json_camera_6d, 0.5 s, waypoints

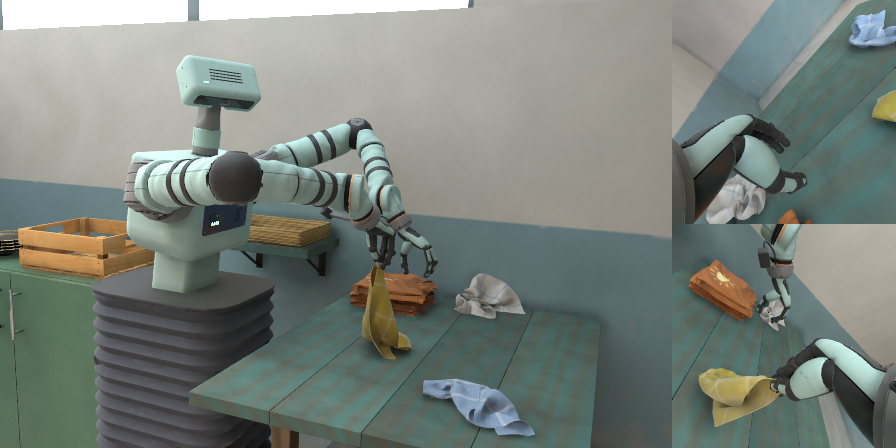R 102 89 1382, 5 98 22, 78 -17 61, 0, tips 14 36 104, 18 42 105, 4 34 103. L 205 121 1595, -3 99 16, -91 -9 40, 40, tips 13 -13 104, 18 -65 105, 3 -66 105. Base. Camera 1324, 3 -99 -16
{"right": {"position": [0.102, 0.089, 1.382], "rotation": [-0.629, -0.138, 0.765, 0.776, -0.174, 0.606], "gripper": 0.000, "thumb": [0.014, 0.036, 0.104], "index": [0.018, 0.042, 0.105], "middle": [0.004, 0.034, 0.103]}, "left": {"position": [0.205, 0.121, 1.595], "rotation": [-0.411, 0.132, -0.902, -0.911, -0.090, 0.402], "gripper": 0.040, "thumb": [0.013, -0.013, 0.104], "index": [0.018, -0.065, 0.105], "middle": [0.003, -0.066, 0.105]}, "base": [0.000, 0.000, 0.000]}

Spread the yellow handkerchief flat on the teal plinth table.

{"right": {"position": [0.098, 0.018, 1.354], "rotation": [-0.476, -0.147, 0.867, 0.874, -0.187, 0.448], "gripper": 0.000, "thumb": [0.019, 0.071, 0.080], "index": [0.015, 0.016, 0.090], "middle": [0.005, 0.025, 0.097]}, "left": {"position": [0.207, 0.109, 1.610], "rotation": [-0.411, 0.134, -0.902, -0.911, -0.090, 0.401], "gripper": 0.040, "thumb": [0.013, -0.013, 0.105], "index": [0.018, -0.066, 0.106], "middle": [0.003, -0.066, 0.105]}, "base": [0.000, 0.000, -0.001]}
